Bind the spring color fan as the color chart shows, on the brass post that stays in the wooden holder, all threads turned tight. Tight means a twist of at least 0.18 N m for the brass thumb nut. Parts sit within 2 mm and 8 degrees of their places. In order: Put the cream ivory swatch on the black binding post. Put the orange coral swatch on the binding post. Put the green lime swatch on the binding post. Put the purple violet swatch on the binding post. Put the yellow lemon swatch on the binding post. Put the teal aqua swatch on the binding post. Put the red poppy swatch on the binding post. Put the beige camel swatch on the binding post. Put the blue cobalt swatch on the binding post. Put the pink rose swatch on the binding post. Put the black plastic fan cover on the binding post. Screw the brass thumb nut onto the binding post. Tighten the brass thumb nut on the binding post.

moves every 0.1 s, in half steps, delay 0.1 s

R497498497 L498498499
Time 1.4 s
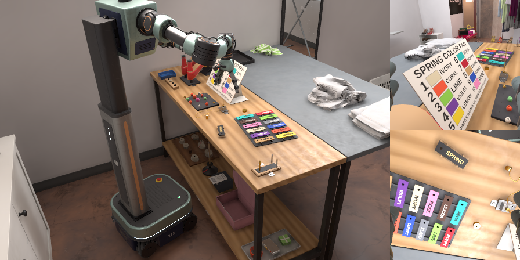C531 R530679657500600500439500579126t500425646i512574647m488574647e504608583 L489677816577507437437514424126t500575645i512426647m488426647e401650790

R497492497e500498500 L498492499e504492501
R497478497e500480500 L497478500e502478501
R497460497e503456500 L496460499e502464501
R495450496e504442501 L496452499e500456500
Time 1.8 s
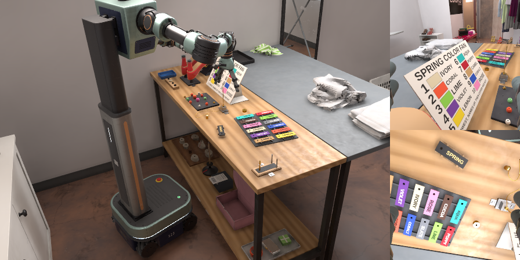C531 R530675657500600500439500579126t500425646i512574647m488574647e504603583 L490673816577507437437514424126t500575645i512426647m488426647e401646790

R495452496e503448500 L496452499e503454500
R497462497e493478499 L496462499e506454502
R497480497e493500499 L498478499e507470501
hold
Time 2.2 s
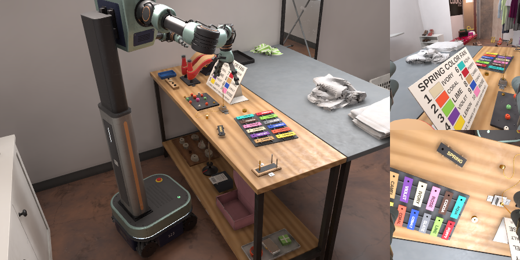C531 R530668657500600500439500579126t500425646i512574647m488574647e504596583 L489666816577507437437514424126t500575645i512426647m488426647e401640790

L498498499
hold
hold
hold
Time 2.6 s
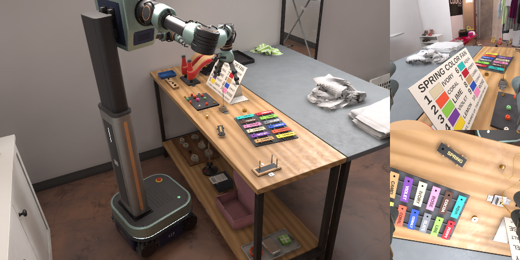C531 R530668657500600500439500579126t500425646i512574647m488574647e503597583 L489666816577507437437514424126t500575645i512426647m488426647e401639790

R497496497 B500498495
B499493485
B497486471
B496479458
B495474447
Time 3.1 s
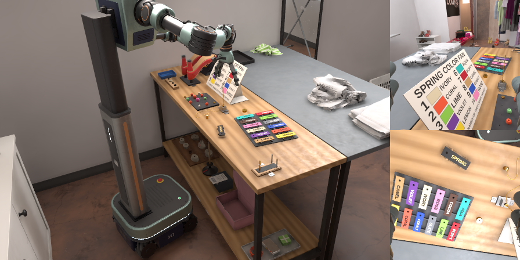C531 R529668648500600499443501582126t500425646i512574647m488574647e498597571 L498666809573506432432514428126t500575645i512426647m488426647e411639785

B494469438
B493465430
B492463424
B491462421
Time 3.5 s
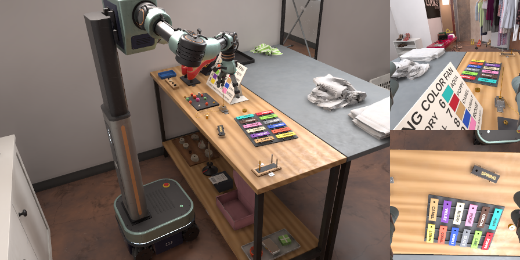C531 R528668612500600500459500591126t500425646i512574647m488574647e481597542 L526666776560507420420514441126t500575645i512426647m488426647e437639769

B491461419
B492462421
B492465427
B493467431
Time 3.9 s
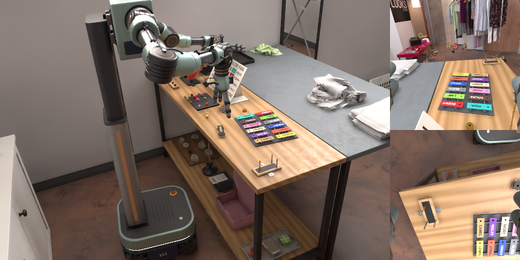C531 R515668569500600500481500598126t500425646i512574647m488574647e454597512 L551666729540507409409514461126t500575645i512426647m488426647e463639744

B494472442
B495477450
B496482462
B498488476
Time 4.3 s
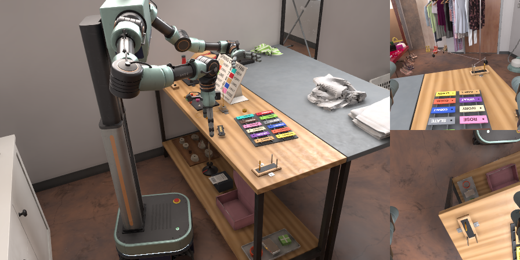C531 R502668544500600500496500600126t500425646i512574647m488574647e437597500 L561666697526507404404514475126t500575645i512426647m488426647e474639728

B500495489
B502497492
B506495484
B510489470
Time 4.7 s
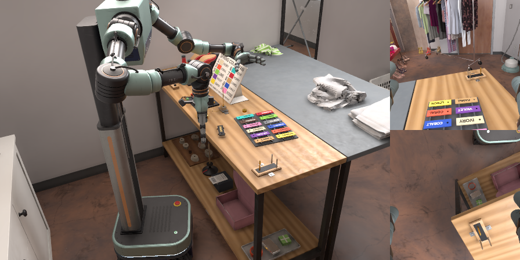C531 R496668537500600500501500600126t500425646i512574647m488574647e430597495 L564666686521507403403514480126t500575645i512426647m488426647e479638721

B514484457
B517478445
B520475437
B522472428
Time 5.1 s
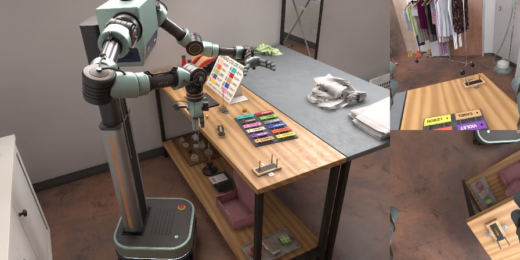C531 R490668522500600500512500599126t500425646i512574647m488574647e419597488 L574666664510507401401514491126t500575645i512426647m488426647e493638707

B523471424
B523470421
B523470421
B523471424
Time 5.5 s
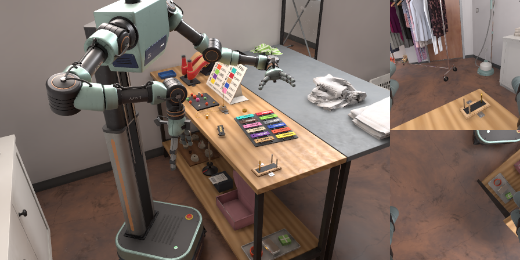C531 R473668495500600500533500594126t500425646i512574647m488574647e396597477 L585666614488507401402514513126t500575645i512426647m488426647e516639675

B522472426
B520475433
B517479443
B514483454
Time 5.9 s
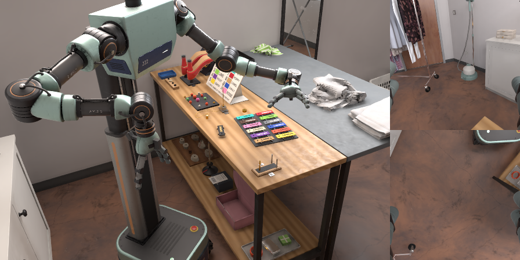C531 R451668472500600500552500585126t500425646i512574647m488574647e372597472 L586666566468507406407514533126t500575645i512426647m488426647e530639640

B511487466
B506493480
hold
hold
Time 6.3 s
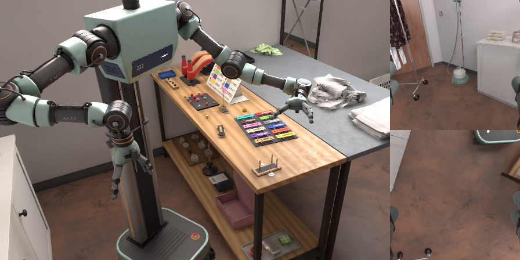C531 R438668463500600501561500579126t500425646i512574647m488574647e360597471 L582666542458507410411514543126t500575645i512426647m488426647e535639622

hold
hold
hold
hold
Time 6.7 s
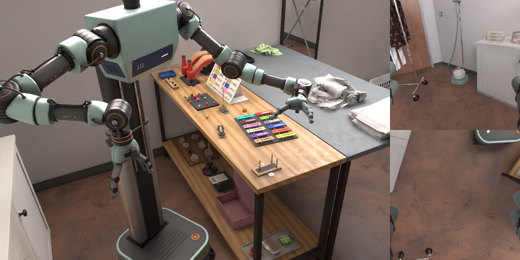C531 R438668465500600500561500579126t500425646i512574647m488574647e360597471 L582666543458507409411514543126t500575645i512426647m488426647e535639622

hold
hold
hold
L498506514507498504500t500498500i500502500m500502500
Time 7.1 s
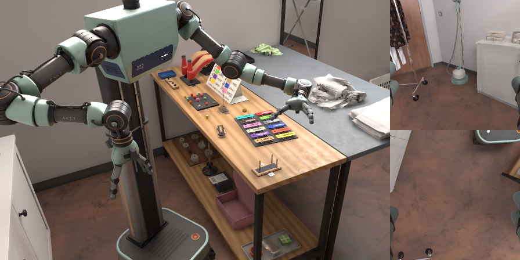C531 R438668464500600500561500579126t500425646i512574647m488574647e360597471 L582666542458507410411514543126t500575645i512426647m488426647e535639622

L500516524518496510500t500490500i500510500m500510500
L498526536526492512500t500488500i500512500m500512500
L499530541532490515500t500489500i500511500m500511500
L498534548535490517500t500492500i500511500m500511500
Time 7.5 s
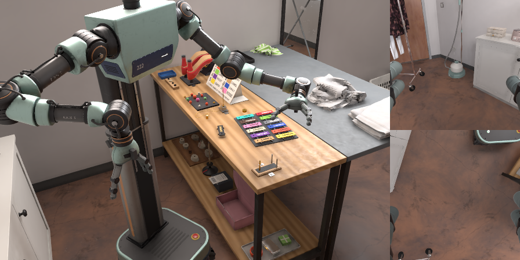C531 R438668464500600500561500579126t500425646i512574647m488574647e360597471 L582670547461517410408502540111t500565646i512437647m488437647e532642629

L499532550535488517500t500494500i500511500m500511500
L499534550534486516500t500495500i500511500m500511500
L498532548534486516500t500494500i500511500m500511500
L498530548534486516500t500493500i500511500m500511500
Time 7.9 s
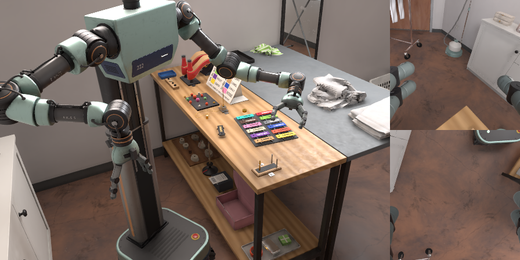C531 R438668464500600500561500579126t500425646i512574647m488574647e360597471 L582677556465532412406484531093t500557646i512448647m488448647e530644636

L498530551534484516500t500492500i500511500m500511500
L498530551532484515500t500492500i500512500m500512500
L498530554534482513500t500491500i500512500m500512500
L498528554534482513500t500491500i500512500m500512500
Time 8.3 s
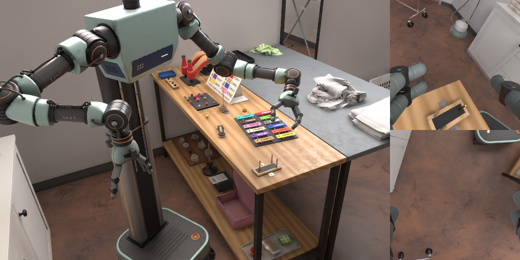C531 R438668464500600500561500579126t500425646i512574647m488574647e360597471 L582685568470551419407466513068t500548646i512463647m488463647e526644646

L498528554535482512500t500491500i500510500m500510500
L497526556533480510500t500489500i500506500m500506500
L498524557533478510500t500488500i500504500m500504500
L497524558532478509500i500501500m500501500
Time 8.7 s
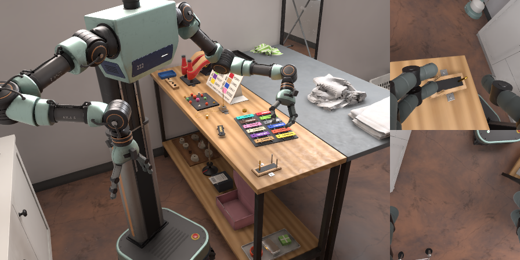C531 R438668464500600500561500579126t500425646i512574647m488574647e360597471 L582692579476567430410457490045t500536646i512474647m488474647e524643654

L498522557533478508500t500489497i500510497m500510497
L497522558532476506500t500496500i500501500m500501500
L497520558532476506500t500489497i500507498m500507498
L497520561531476503500t500500501i500496501m500496501
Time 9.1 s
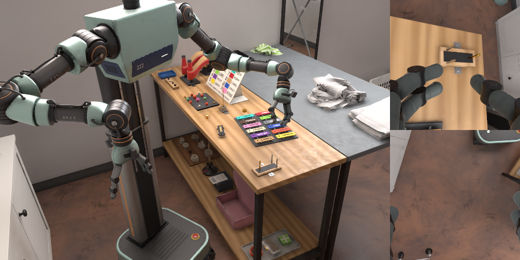C531 R438668464500600500561500579126t500425646i512574647m488574647e360597471 L582697591482581444416457466030t500525645i512479646m488479646e522642661

L499518560530474502500
L497516561531474501500
L496516563530474499500
L497514561530474497500t500501500
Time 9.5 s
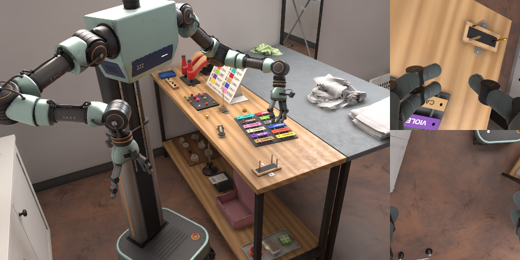C531 R438668464500600500561500579126t500425646i512574647m488574647e360597471 L582701604490591461426467442032t500525646i512476646m488476646e519639669

L499512562528472495500
L497510564528472492500
L497510564528472490500
L496510563526472488500
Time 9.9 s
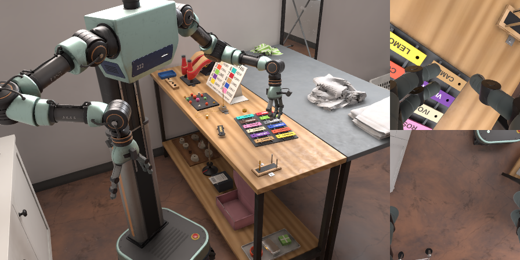C531 R438668464500600500561500579126t500425646i512574647m488574647e360597471 L582704616498597476436480425033t500526646i512476647m488476647e517636674

L497508564525470487500
L497506564523470483500
L496506565523472480500
L495504564517472478500
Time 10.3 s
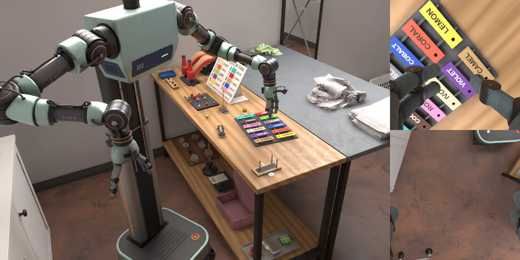C531 R438668464500600500561500579126t500425646i512574647m488574647e360597471 L582706631513599497455503411033t500526646i512476647m488476647e514631683

L493504566514472475500
L489504565508474470500
L484506561502476470500
L482506548494480473500
